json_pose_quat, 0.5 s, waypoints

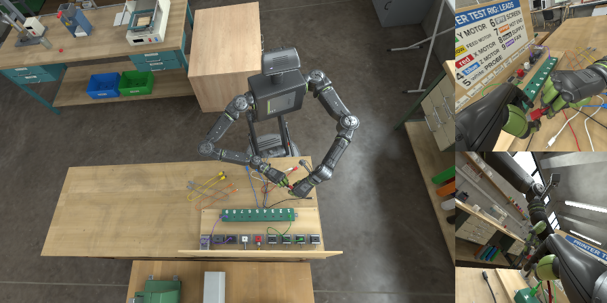R 511 -101 155, 62 42 -66, 55 38 75, 0, tips 9 49 121, 19 37 120, 6 46 63, -10 43 56, -22 42 51. L 539 -91 172, -33 -19 -92, -57 82 4, 16, tips 15 -25 125, 15 -68 126, 7 -43 75, -10 -41 66, -21 -39 59. Base. Camera 886 -349 1492, -46 -1 -89, 26 96 -15
{"right": {"position": [0.511, -0.101, 0.155], "rotation": [0.191, 0.423, 0.808, 0.362], "gripper": 0.000, "thumb": [0.009, 0.049, 0.121], "index": [0.019, 0.037, 0.120], "middle": [0.006, 0.046, 0.063], "ring": [-0.010, 0.043, 0.056], "little": [-0.022, 0.042, 0.051]}, "left": {"position": [0.539, -0.091, 0.172], "rotation": [0.192, 0.298, -0.934, 0.041], "gripper": 0.016, "thumb": [0.015, -0.025, 0.125], "index": [0.015, -0.068, 0.126], "middle": [0.007, -0.043, 0.075], "ring": [-0.010, -0.041, 0.066], "little": [-0.021, -0.039, 0.059]}, "base": [0.000, 0.000, 0.000]}

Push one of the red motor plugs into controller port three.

{"right": {"rotation": [0.192, 0.423, 0.808, 0.362], "thumb": [0.017, 0.065, 0.115], "index": [0.022, 0.026, 0.114], "middle": [0.006, 0.045, 0.063], "ring": [-0.011, 0.042, 0.056], "little": [-0.021, 0.041, 0.052]}, "left": {"position": [0.540, -0.091, 0.172], "gripper": 0.006, "thumb": [0.015, -0.032, 0.125], "index": [0.015, -0.061, 0.126], "ring": [-0.010, -0.041, 0.065], "little": [-0.021, -0.040, 0.059]}}
